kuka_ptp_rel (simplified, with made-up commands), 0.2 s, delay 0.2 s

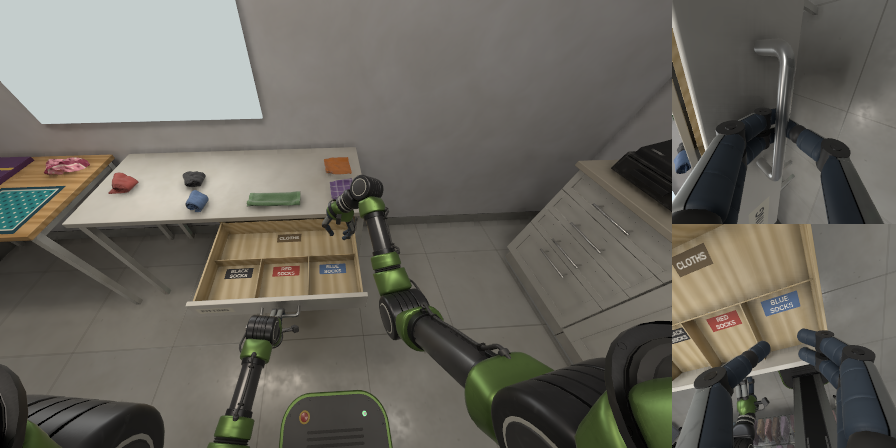R joints -11 32 85 39 -96 124, 643 -38 941, 1 5 -100, -20 -98 -5, 30, tips 0 -24 146, 12 23 146, -12 23 147. L joints -7 -19 106 -1 -80 7, 442 193 704, 72 1 -70, -70 0 -72, 0, tips 0 0 143, 12 -3 145, -12 -3 144. Torso joints 597. Base. Head -3 49. Camera 114 -3 1600, 66 -3 -75, -5 -100 0

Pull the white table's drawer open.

R: PTP_REL {A1 0.01, A2 0.03, A3 -0.09, A4 0.00, A5 0.03, A6 -0.03}
R: GRIP(30.1)
